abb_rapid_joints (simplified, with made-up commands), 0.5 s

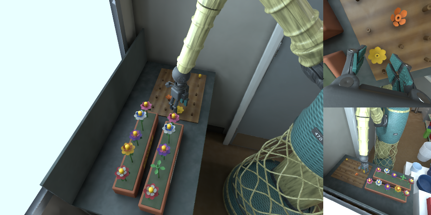R joints 137 18 -16 121 -8 -13 48, 574 -439 73, 0 -1 -100, -89 -45 0, 65. Torso joints 638. Base. Camera 808 222 912, -13 -62 -78, -97 22 -2
MoveAbsJ [137.2,17.6,-15.9,120.7,-8.0,-13.4,47.5], v10, fine, tool0;
g_MoveTo 65.2;
Set_torso [637.8];
Set_base [0.0,0.0,0.0];

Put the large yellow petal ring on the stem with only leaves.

MoveAbsJ [136.5,17.5,-15.7,120.7,-7.9,-12.7,47.5], v20, fine, tool0;
